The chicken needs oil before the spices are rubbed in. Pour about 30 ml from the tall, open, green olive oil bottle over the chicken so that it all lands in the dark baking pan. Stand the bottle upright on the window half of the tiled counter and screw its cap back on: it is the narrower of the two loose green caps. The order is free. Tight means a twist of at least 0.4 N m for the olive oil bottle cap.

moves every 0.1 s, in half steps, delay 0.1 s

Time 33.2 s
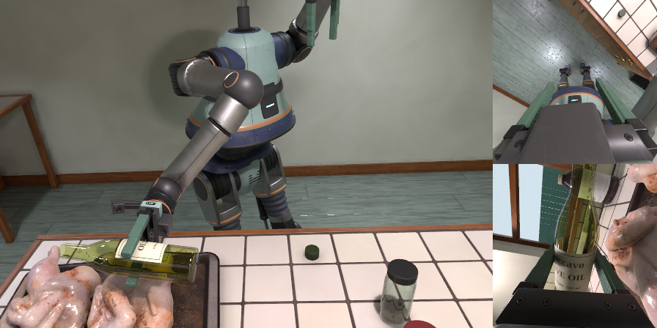C529 R442616369491500400489599501062e495567452 L545553496500600500427500432080e565515561

hold
hold
hold
hold
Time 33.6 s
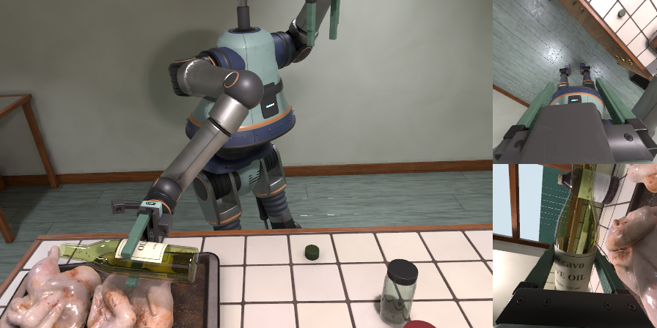C529 R442616369491500400489599501062e495567452 L545553496500600500427500432080e565515561

hold
hold
hold
hold
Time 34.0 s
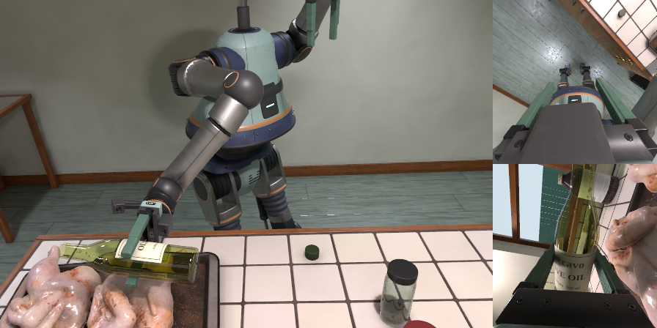C529 R442616369491500400489599501062e495567452 L545553496500600500427500432080e565515561

hold
hold
hold
hold
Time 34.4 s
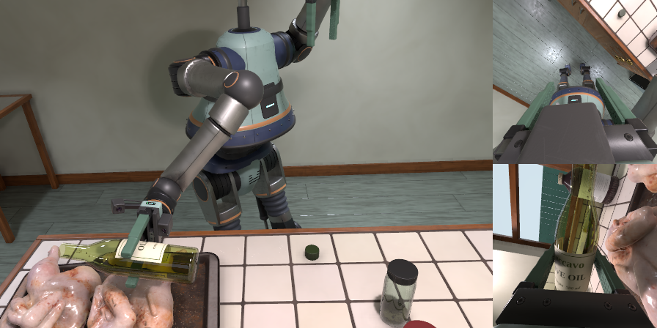C529 R442616369491500400489599501062e495567452 L545553496500600500427500432080e565515561

hold
hold
hold
hold
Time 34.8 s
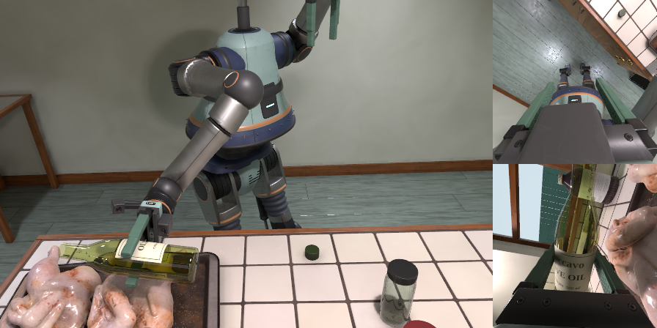C529 R442616369491500400489599501062e495567452 L545553496500600500427500432080e565515561

hold
hold
hold
hold
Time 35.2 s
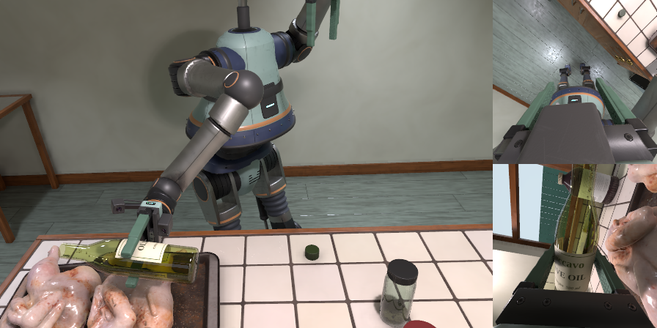C529 R442616369491500400489599501062e495567452 L545553496500600500427500432080e565515561

hold
hold
hold
hold
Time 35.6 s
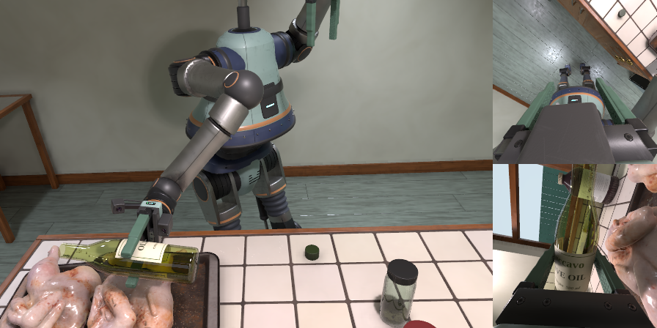C529 R442616369491500400489599501062e495567452 L545553496500600500427500432080e565515561

hold
hold
hold
hold
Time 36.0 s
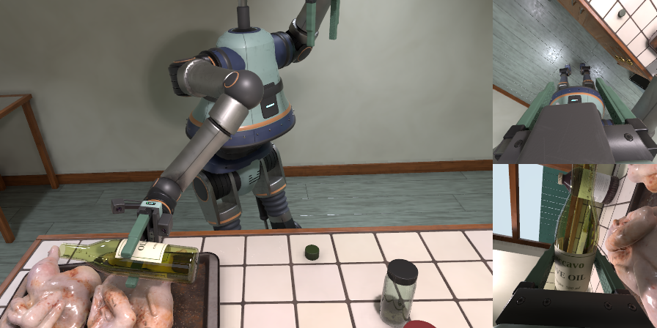C529 R442616369491500400489599501062e495567452 L545553496500600500427500432080e565515561

hold
hold
hold
hold
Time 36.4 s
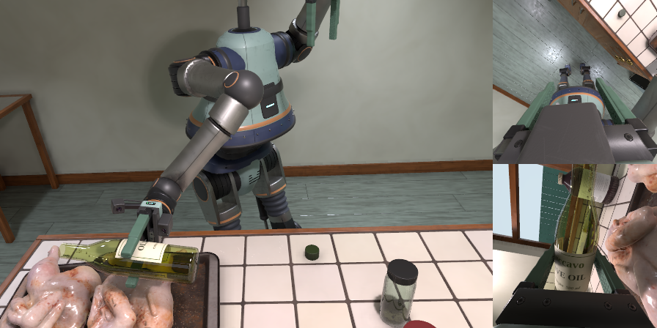C529 R442616369491500400489599501062e495567452 L545553496500600500427500432080e565515561

hold
hold
hold
hold
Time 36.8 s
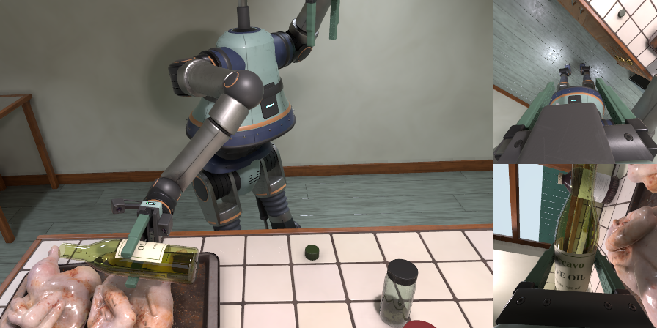C529 R442616369491500400489599501062e495567452 L545553496500600500427500432080e565515561

hold
hold
hold
hold
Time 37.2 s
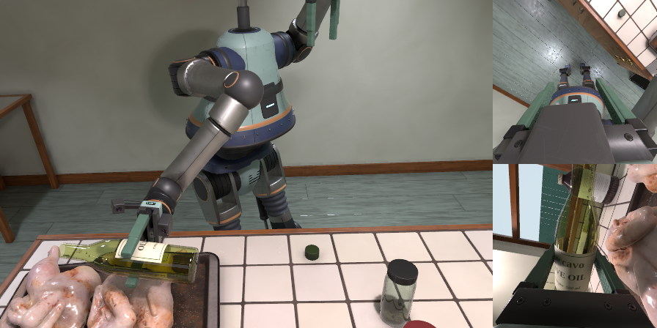C529 R442616369491500400489599501062e495567452 L545553496500600500427500432080e565515561

hold
hold
hold
hold
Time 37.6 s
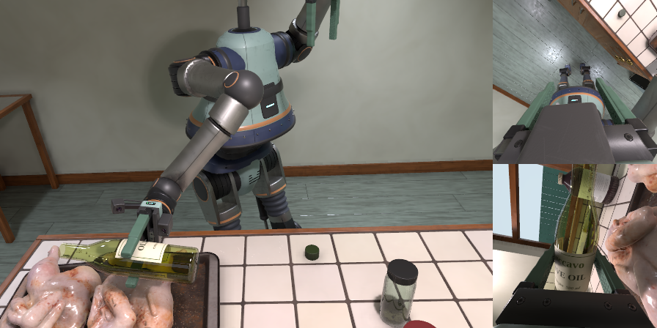C529 R442616369491500400489599501062e495567452 L545553496500600500427500432080e565515561

hold
hold
hold
hold
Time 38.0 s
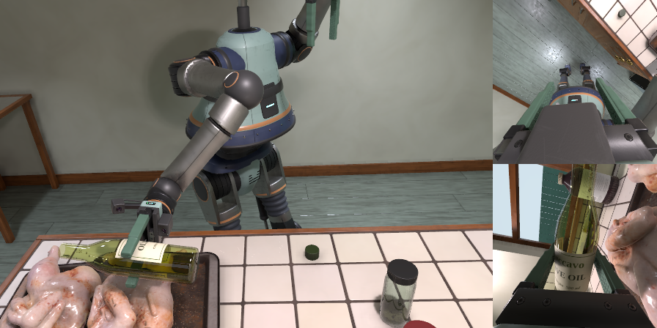C529 R442616369491500400489599501062e495567452 L545553496500600500427500432080e565515561

hold
hold
hold
hold
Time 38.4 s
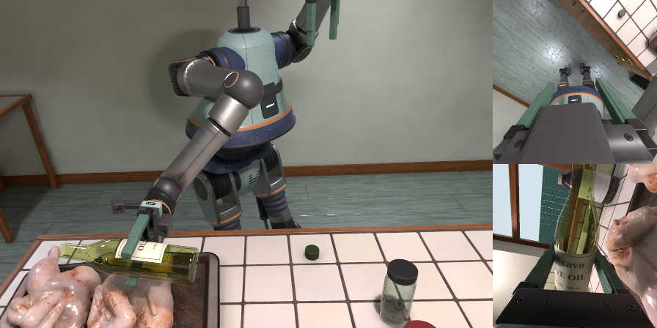C529 R442616369491500400489599501062e495567452 L545553496500600500427500432080e565515561

hold
hold
hold
hold
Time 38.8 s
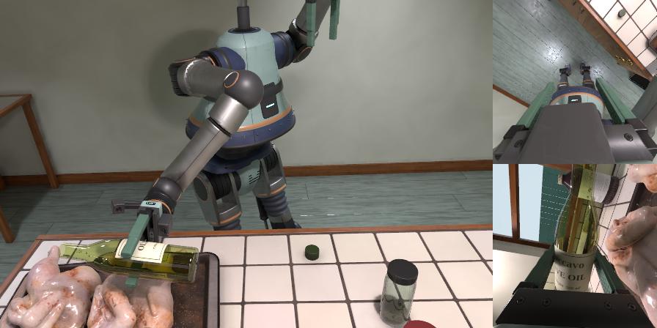C529 R442616369491500400489599501062e495567452 L545553496500600500427500432080e565515561

hold
hold
hold
hold
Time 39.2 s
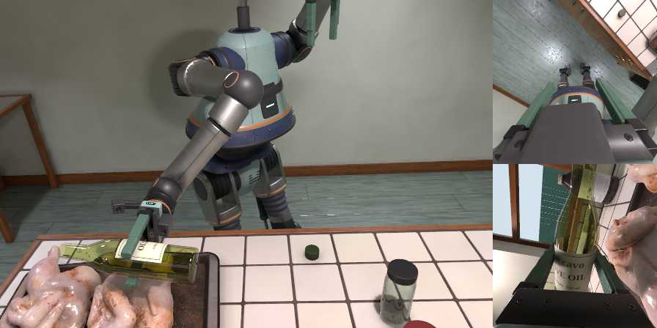C529 R442616369491500400489599501062e495567452 L545553496500600500427500432080e565515561

hold
hold
hold
hold
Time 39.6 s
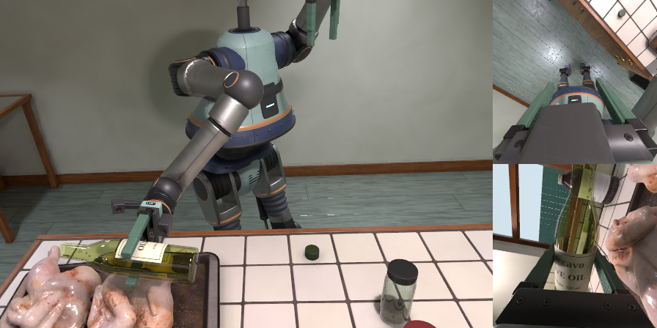C529 R442616369491500400489599501062e495567452 L545553496500600500427500432080e565515561

hold
hold
hold
hold
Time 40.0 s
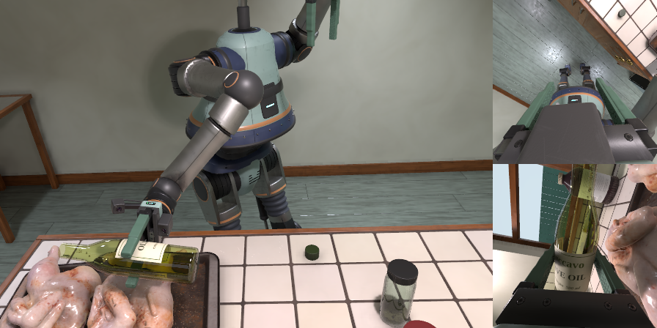C529 R442616369491500400489599501062e495567452 L545553496500600500427500432080e565515561

hold
hold
hold
hold
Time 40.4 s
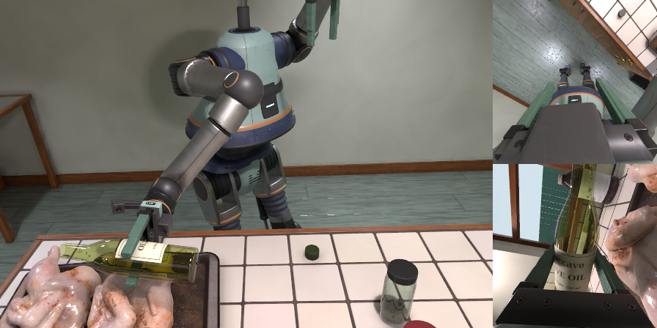C529 R442616369491500400489599501062e495567452 L545553496500600500427500432080e565515561

hold
hold
hold
hold
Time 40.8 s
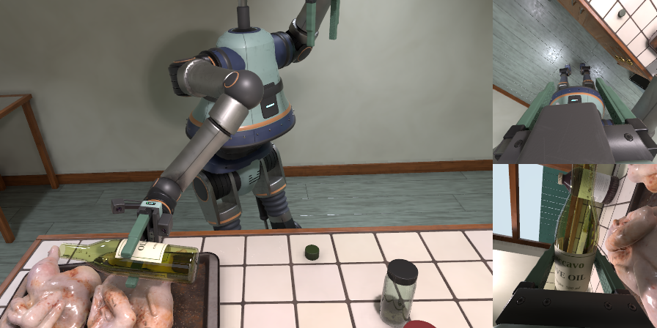C529 R442616369491500400489599501062e495567452 L545553496500600500427500432080e565515561

hold
hold
hold
hold
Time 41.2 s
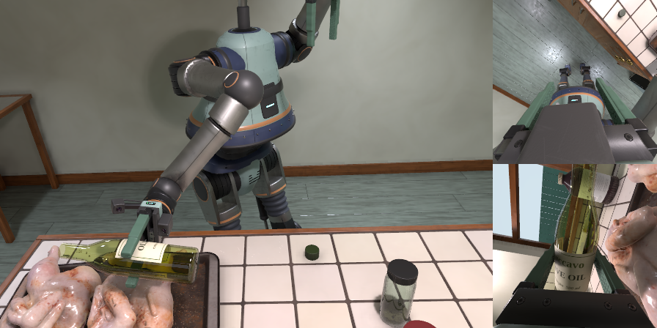C529 R442616369491500400489599501062e495567452 L545553496500600500427500432080e565515561

R528486511494490510500 L505510494496504499500
R554474521486482519500 L513522485490508496500
R567470524482478524500 L523534477483510495500
R567470524483478525500 L527544470477514493500
